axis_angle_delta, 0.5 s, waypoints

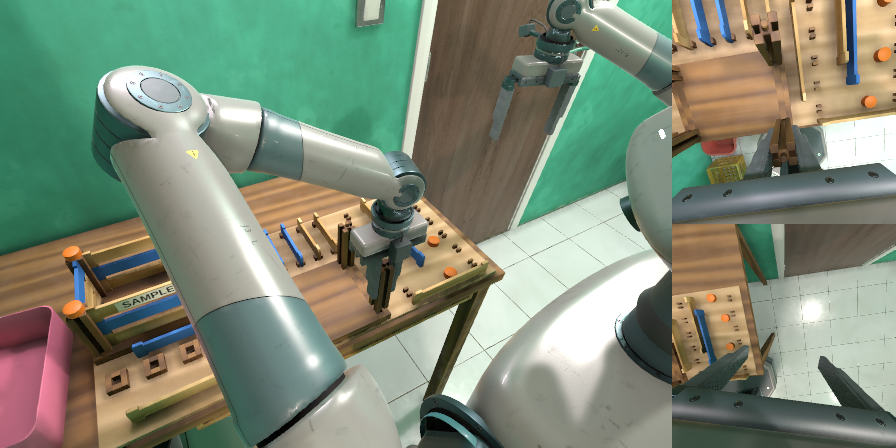R 506 -499 264, 0 0 -100, -37 -93 0, 128. L 409 -31 106, 0 0 -100, -9 -100 0, 30. Camera 61 303 713, 62 -40 -68, -54 -84 1

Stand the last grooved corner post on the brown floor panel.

right position: 0.0 0.0 0.0
left position: -0.1 -0.2 -0.4; rotation: -0.69 -0.52 0.50 0.4; gripper: 0.0
